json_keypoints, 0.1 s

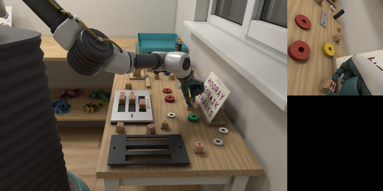R 407 -627 36, -1 -26 -96, 100 -5 0, 15, tips 15 26 124, 15 68 126, 6 43 74, -10 40 66, -22 39 59. Base. Camera -384 -811 473, 79 41 -46, 47 -88 2
{"arm": {"points": [409.0, -595.5, 151.4, 389.9, -626.2, 35.6, 424.6, -627.7, 35.5], "thumb": [14.8, 26.2, 124.0], "index": [15.3, 68.3, 125.6], "middle": [6.4, 43.4, 74.1], "ring": [-10.0, 40.2, 66.0], "little": [-21.6, 39.0, 59.5]}, "base": [0.0, 0.0, 0.000]}

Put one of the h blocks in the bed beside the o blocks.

{"arm": {"points": [409.2, -595.0, 147.2, 390.2, -625.8, 31.5, 424.8, -627.4, 31.4], "thumb": [14.9, 26.0, 124.0], "index": [15.2, 68.1, 125.6], "middle": [6.3, 43.5, 74.0], "ring": [-10.1, 39.7, 65.4], "little": [-20.6, 38.3, 59.4]}, "base": [-0.1, 0.0, 0.000]}
